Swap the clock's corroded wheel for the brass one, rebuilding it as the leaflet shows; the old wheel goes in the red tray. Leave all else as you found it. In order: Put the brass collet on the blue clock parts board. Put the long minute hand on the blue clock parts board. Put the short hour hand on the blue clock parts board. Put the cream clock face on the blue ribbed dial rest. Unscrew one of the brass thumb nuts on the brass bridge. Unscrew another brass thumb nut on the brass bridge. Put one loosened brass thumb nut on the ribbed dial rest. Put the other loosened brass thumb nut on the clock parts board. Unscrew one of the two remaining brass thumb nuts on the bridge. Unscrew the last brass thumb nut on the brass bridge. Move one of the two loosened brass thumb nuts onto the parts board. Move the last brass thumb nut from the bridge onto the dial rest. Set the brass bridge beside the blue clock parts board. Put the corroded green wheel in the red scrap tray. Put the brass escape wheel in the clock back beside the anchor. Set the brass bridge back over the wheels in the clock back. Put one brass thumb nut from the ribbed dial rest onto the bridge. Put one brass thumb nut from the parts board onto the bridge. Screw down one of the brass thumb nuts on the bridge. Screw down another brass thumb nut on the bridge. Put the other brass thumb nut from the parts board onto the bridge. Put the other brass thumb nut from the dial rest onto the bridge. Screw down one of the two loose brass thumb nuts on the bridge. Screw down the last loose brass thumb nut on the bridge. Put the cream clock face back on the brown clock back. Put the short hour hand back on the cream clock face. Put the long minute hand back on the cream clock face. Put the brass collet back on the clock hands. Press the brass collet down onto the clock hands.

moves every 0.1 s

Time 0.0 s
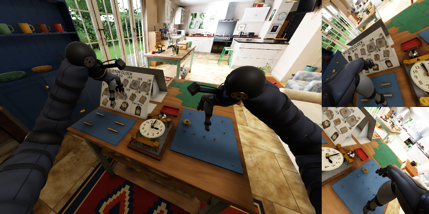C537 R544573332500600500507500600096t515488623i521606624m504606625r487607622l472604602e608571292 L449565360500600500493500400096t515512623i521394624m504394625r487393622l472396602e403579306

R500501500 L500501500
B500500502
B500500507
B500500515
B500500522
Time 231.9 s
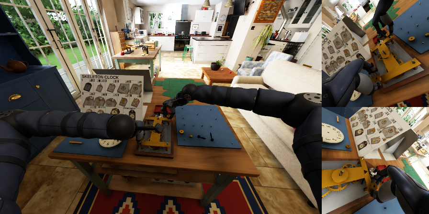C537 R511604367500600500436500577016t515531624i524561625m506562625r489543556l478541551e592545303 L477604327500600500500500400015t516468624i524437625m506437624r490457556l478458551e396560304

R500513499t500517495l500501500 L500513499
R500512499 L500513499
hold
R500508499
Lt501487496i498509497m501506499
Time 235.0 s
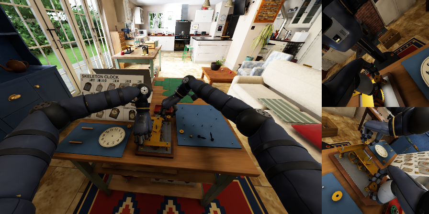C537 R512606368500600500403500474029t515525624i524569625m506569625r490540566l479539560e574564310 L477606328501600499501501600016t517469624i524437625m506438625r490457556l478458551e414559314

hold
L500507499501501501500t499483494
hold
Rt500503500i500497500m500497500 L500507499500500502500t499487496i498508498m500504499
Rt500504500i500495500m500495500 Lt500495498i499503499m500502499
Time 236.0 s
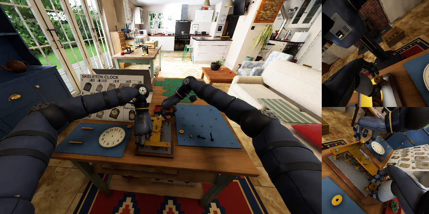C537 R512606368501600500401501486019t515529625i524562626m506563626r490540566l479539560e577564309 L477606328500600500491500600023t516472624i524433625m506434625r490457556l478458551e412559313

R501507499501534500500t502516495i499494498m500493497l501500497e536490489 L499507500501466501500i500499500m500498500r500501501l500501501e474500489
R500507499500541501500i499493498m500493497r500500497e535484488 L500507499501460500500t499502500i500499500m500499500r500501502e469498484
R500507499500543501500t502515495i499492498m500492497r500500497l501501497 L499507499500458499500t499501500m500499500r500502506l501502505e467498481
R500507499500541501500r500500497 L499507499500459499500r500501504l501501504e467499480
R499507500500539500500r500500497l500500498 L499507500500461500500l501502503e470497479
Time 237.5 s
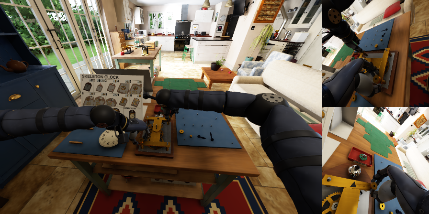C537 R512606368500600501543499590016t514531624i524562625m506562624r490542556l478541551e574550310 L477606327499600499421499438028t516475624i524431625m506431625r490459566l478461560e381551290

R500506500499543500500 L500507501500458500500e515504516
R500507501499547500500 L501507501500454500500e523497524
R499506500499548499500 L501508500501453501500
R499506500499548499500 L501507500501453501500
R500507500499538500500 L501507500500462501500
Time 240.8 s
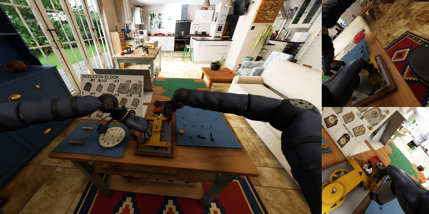C537 R511606368501600500466500594028t515525624i524568625m506569625r490540566l478539559e589551305 L477606327499600500401499512015t517469624i524439625m506437625r490459557l478459552e384549294

R501507501499458501500e516505493 L501507502499542499500r499499499l500499499
R501508501500459501500 L501507501500541500500
R500508501500461501500 L501507501500540500500
R501508501500461500500 L502507501500540500500e530504523
R501507501500459500500e485530507 L502506501500541500500e534500523
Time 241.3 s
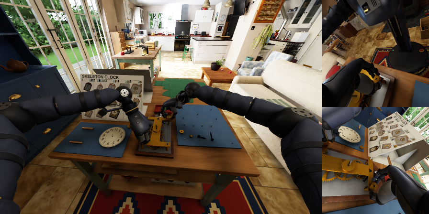C537 R512606368501600500415500552028t515525624i524568625m506569625r490540566l478539559e592558304 L477606328500600500429500571015t517469624i524439625m506438625r490458556l478458551e397553305

R501507501500457500500e475535509 L502506501500542500500t497484494r500499499e535500521
R501509500499456500500 L502505501500544501500e535499519
R501508500500456500500 L502505501500545501500e537498518
R500507500500463500500 L503504500500537501500e530497513
R500506500500480500500 L503504500500519500500e517498507
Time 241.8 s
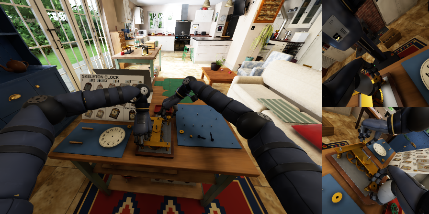C537 R512606368500600500403500476028t515525624i524568625m506569625r490540566l478539559e575566309 L477606328500600500500500600015t517468624i524438625m506437625r490457556l478458551e414553313

R500506499 L502504500500506500500
R501507499 Lt496485495i498508497
hold
R500508500t500506500i500497500m500495500 Lt498491497i499504498m500505498
R499507500t500508500 L502504499500499500500t500499500i500501500m500501500
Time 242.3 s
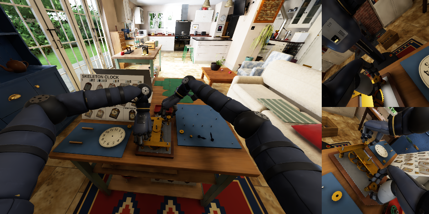C537 R512606368500600500403500474023t515528624i524567625m506566625r490540566l478539559e573566310 L477606328500600500502500600016t516469624i524438625m506437625r490457556l478458551e415553314

R499507500500502500500t500503500i500497500m500495500 L502504499500498500500t500501500i501499500m500499500
R499507500500504500500t500497500i500497500m500495500 L502505500500496500500t500502500i500497500m500497500
R499507500501510500500i500497500 L501506500500490500500t500503500i500496500m500496500
R500507500501520500500i500497500m499500500 L500507500500480500500t500503500i500496500m500496500
R501508500500530500500t500504499i499500500m500499499 L500507499500471500500i500496500r500500501l500500501e478500490
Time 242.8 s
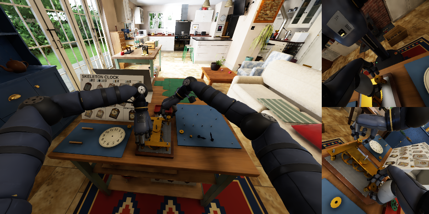C537 R511606368501600501400501490021t515526624i524563625m506562625r490540566l478539559e578567309 L477605328500600500486500599024t516473624i524433625m506432626r490457556l478458551e412554313

R501508499500538500500t501511498i499498499m500496498r500501498l501500498 L500508499500463500500t499502500i500498500r500502504l501502503e472497486
R500507499500543500500t501516496i499495498m500493497r500500497 L499507499500458500500r500503505l500501503
R499506499500544501500t502517496i499493498m499492497r500500497l501500497 L499507499500457500500m501500500r500501506l501502505
R498506499501543501500i499492498m499491497r500500497 L499507499500458500500r500500503l500500503
R498506499501542500500r500500497l501500498 L499508500500458499500r500500502l500500503e470495477
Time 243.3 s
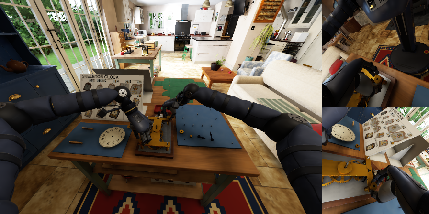C537 R511606368501600500426500567016t513530624i524562625m506560625r490540562l479539556e592563304 L477605328499600500418500557028t515474624i524431625m506431626r490459562l478460557e395553304

R498506499500542500500t504516495r500500497l500500498e499490501 L499508500500458499500r500500502l500500502e472491476
R498506499500544500500r500500497l500500498 L499507499501457500500e475490476
R498507499501544500500 L500507499501457500500i499500500r500500502e479485477
R498506499501540500500m500491496r500501497l500501498 L500507499500460499500r500500502l501500501e487481482
R498506499500537500500 L500507499500464499500
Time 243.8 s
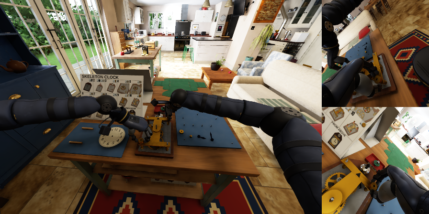C537 R512606368500600500492500600016t514530624i524562625m506560625r491541558l479540553e587559306 L477606328500600500401500485028t515474624i523431625m507431626r490460565l479460559e384546292

R497506500500535500500 L500507499500466500500
R497506500500535499500r499501499l500501499 L500507499500466500500l500501501
R497506500500535499500 L499507499500466500500e498501498
R497506500500535500500 L499508499500466500500e498516503
R497506500500536500500t505516495r500501499l500501499 L499508500500464500500e504524510
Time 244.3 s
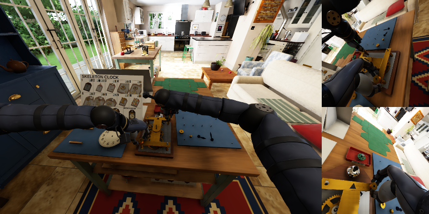C537 R512606368500600501554500584016t513530624i524562625m506560625r490542557l478541552e573559311 L477606327499600499429499430028t515474624i523431625m507431626r490460566l479461560e382544290

R497506500500543499500e456500506 L500508501500457500500e512528519
R497506500499549499500e449491503 L501507501501451500500e525523529
R497504501499550500500e446490501 L500507501501451500500e535511533
R497503501500546500500e450497498 L500507501500454500500e539500532
R497503500500531500500 L501508500500469501500e530497523
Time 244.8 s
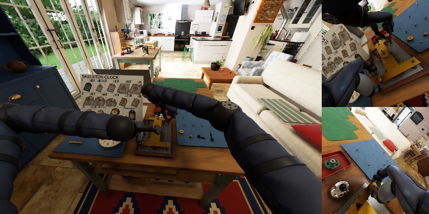C537 R511606368500600500598500518016t514531624i524562625m506561625r490542556l478542551e549558312 L477606327501600500503500400028t515474624i523431625m507431626r490460566l479461560e394553303

R497504500500513500500 L500508500500487501500
hold
L499507500
Rt505513496m500491496r500501500 Lt500498500i500502500m500503500
Rt502505499i499497499m500496499 L499508500500501501500t500496500i500505500m500506500
